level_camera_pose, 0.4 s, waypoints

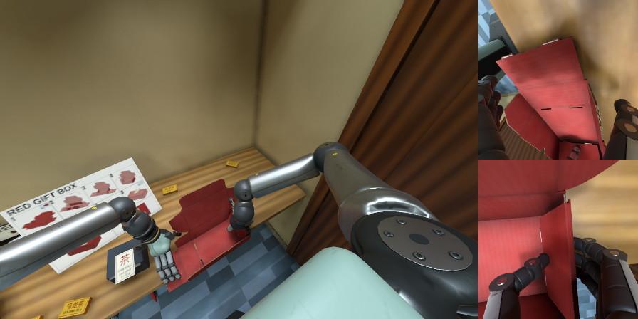R -1 731 380, -7 95 29, 84 -10 53, 24, tips 0 -21 142, 23 22 145, 0 21 145, -23 21 145. L -251 725 250, 34 94 -8, -17 14 98, 126, tips 0 89 137, 23 -87 139, 0 -87 139, -23 -87 139. Base. Camera 1548, 0 66 75, 100 0 0
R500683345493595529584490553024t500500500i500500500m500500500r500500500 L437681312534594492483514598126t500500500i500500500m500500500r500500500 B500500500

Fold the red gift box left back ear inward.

R500684345494595529584489554010t500526488i500485496m500486496r500489497 L438680308534594492483514597126i500501500m500501500r500501500
